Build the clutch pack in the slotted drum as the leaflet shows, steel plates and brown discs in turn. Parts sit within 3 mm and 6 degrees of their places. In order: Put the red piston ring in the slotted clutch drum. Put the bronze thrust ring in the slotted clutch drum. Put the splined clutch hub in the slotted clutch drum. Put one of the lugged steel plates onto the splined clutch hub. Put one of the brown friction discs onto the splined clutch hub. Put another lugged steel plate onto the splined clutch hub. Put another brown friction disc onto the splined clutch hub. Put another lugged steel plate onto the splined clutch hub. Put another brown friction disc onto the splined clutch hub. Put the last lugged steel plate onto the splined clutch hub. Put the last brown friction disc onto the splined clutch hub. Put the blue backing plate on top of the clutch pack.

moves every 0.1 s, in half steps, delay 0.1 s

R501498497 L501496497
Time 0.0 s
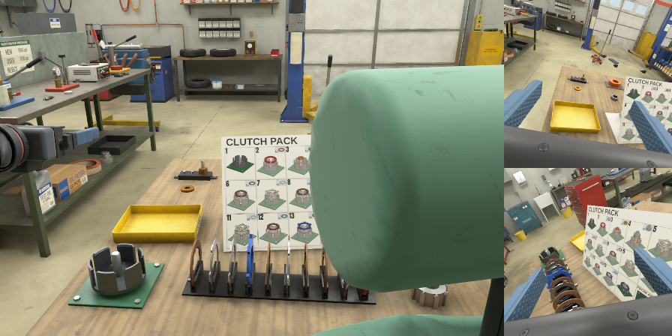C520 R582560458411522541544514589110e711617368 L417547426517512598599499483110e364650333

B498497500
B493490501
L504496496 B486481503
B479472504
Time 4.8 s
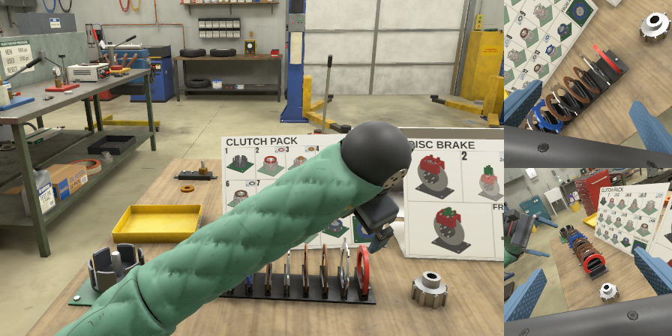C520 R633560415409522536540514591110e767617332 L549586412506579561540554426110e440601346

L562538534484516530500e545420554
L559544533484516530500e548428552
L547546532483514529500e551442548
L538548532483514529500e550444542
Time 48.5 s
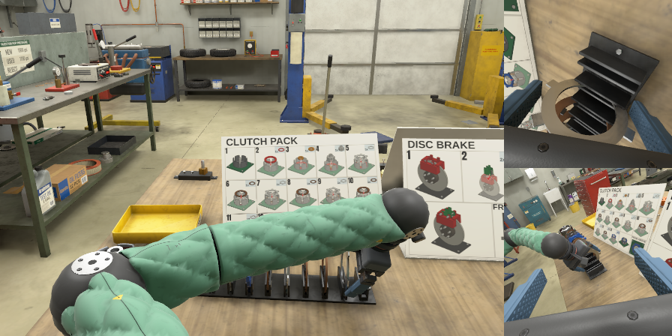C520 R635560416410522537540514591110e768616332 L551626436473583548492548413102e450584357

L499498498500500500490
L499494498500500500490
L498482492500500500490
L497462486
L499436476500500496500
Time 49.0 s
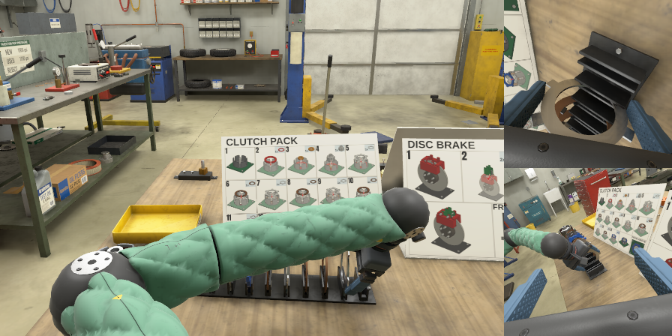C520 R635560416410522537540514591110e768616332 L551624435473583548492548412102e450582357

L497416468502498490500
L486404467504496482500
L471404470506492472500
L452418479505492466500
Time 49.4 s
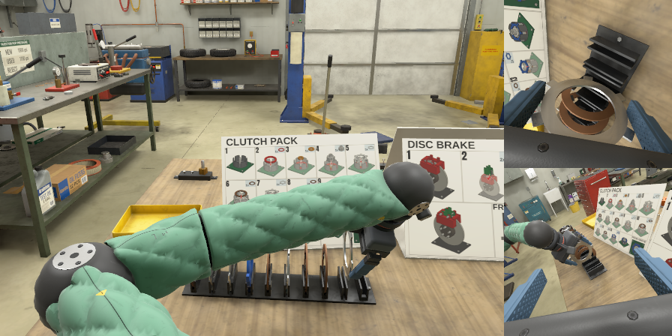C520 R635560416410522537540514591110e768616332 L549608429480585549498550413102e444577351

L431436488506490463500
L412458499506490463500
L403474508507492465500e428524409
L396484512507492465500e432522404
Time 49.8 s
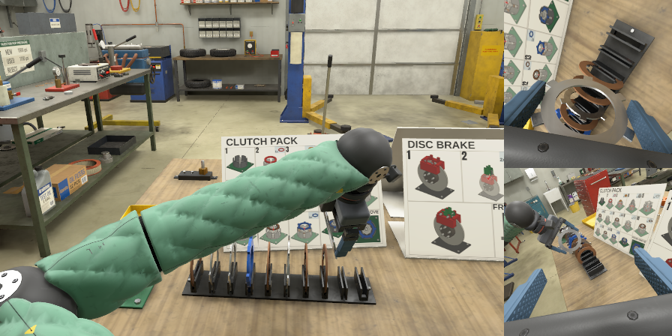C520 R635560416410522537540514591110e768616332 L535596428498585552517552416102e429580334

L396486512507492465500
L396488512507490465500
L394492513505490466500
L395492514505492466500
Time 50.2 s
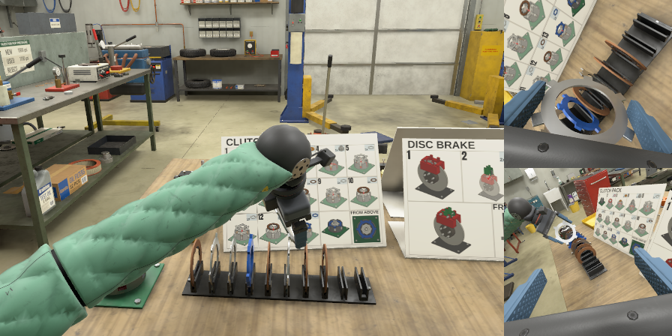C520 R635560416410522537540514591110e768616332 L514594431515581556535549420102e416585313

L397492513507492465500
L397494513508492467500
L397494513508490467500e476508429
L399498513505490466500e479504437
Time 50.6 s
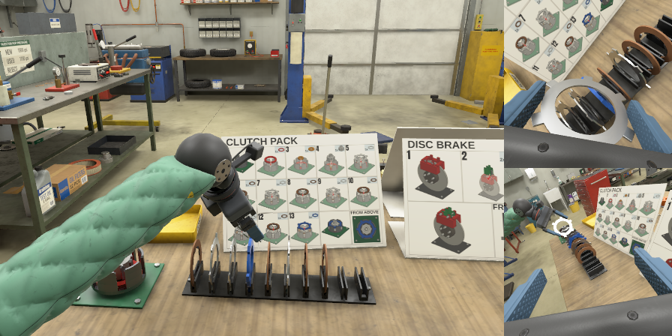C520 R634560416410522537540514591110e768616332 L492593434531573561550542424102e409587295

L399498513505492466500e484506441
L396500512508492467500e487506451
L399498513508490467500
L397502513508490467500
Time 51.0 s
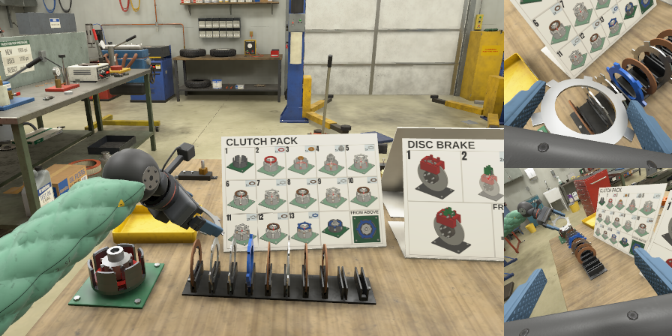C520 R634560416410522537540514591110e768617333 L470594437543561566564531430102e406588282

L399504513506492468500
L395506514505492466500
L396506512505490466500
L401518512506490468500
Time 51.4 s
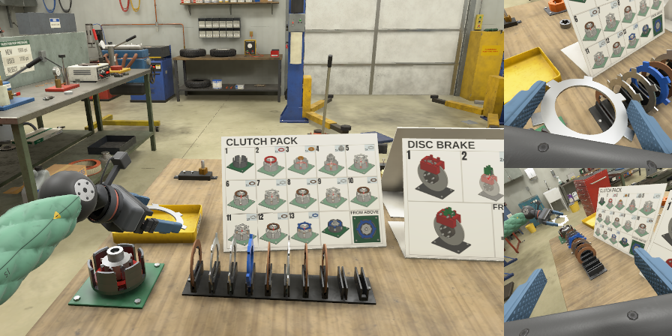C520 R634560416410522537540514591110e768617333 L448596440553547571574516435102e405589276

L405528512507492470500
L422550510505494475500
L439568508504494480500
L464572504503496487500
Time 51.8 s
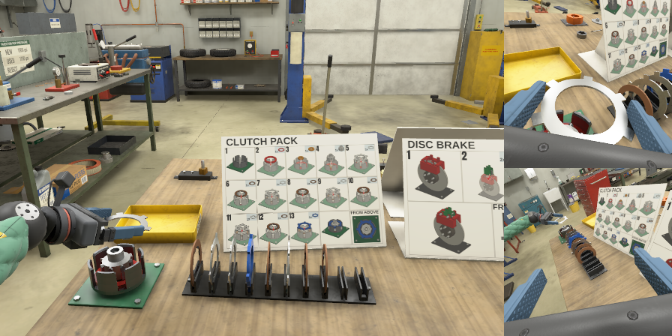C520 R634560416410522537540514591110e768617332 L430604443557533576579503439102e405592274

L480564501504498494500
L493544499
L501528497500498500500
L504512498
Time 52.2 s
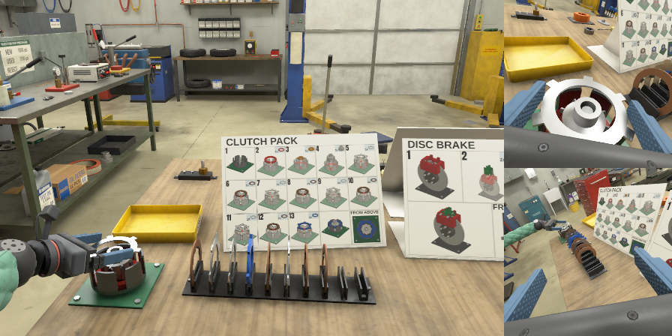C520 R634560416410522537540514591110e768617332 L425617443557529577580500440102e405594275

hold
hold
hold
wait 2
L505494497
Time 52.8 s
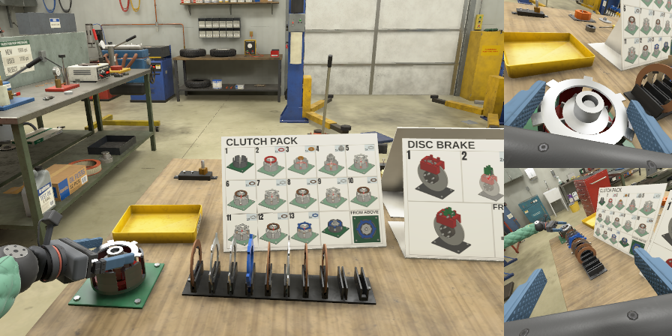C520 R634560416410522537540514591110e768617332 L425618443556529577581500441102e405594275

L506492499
hold
hold
L503496496
